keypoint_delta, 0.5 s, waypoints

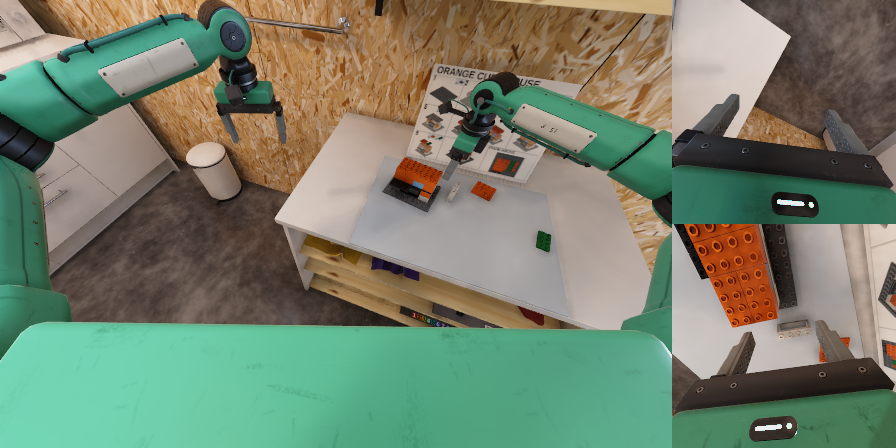R 345 451 515, 0 100 1, 59 -1 81, 79. L -192 338 495, 0 100 0, -100 0 1, 110. Base. Camera 573, 0 82 57, 100 0 0

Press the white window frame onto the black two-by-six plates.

R537547490502500502498501493 L500500500
